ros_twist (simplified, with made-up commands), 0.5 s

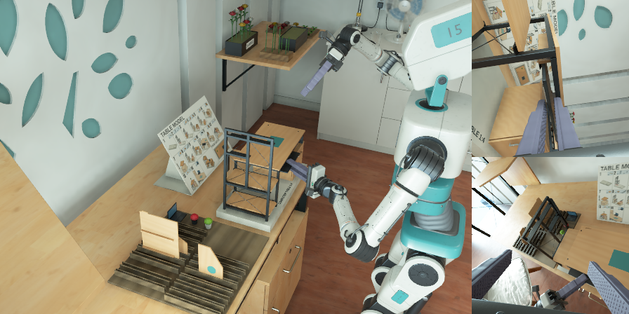R 505 -72 502, 38 65 -66, 35 -76 -55, 128. L 531 -30 190, 87 -49 0, 0 0 100, 14. Base. Camera 70 1590 1248, 34 -78 -52, -91 -41 2

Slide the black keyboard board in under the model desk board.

right_twist: {linear: {x: 0.000, y: 0.000, z: 0.000}, angular: {x: 0.00, y: 0.00, z: 0.00}}
right_gripper: {position: 0.128}
left_twist: {linear: {x: -0.055, y: 0.030, z: 0.000}, angular: {x: 0.00, y: 0.00, z: 0.00}}
left_gripper: {position: 0.014}
cmd_vel: {linear: {x: 0.000, y: 0.000}, angular: {z: 0.000}}
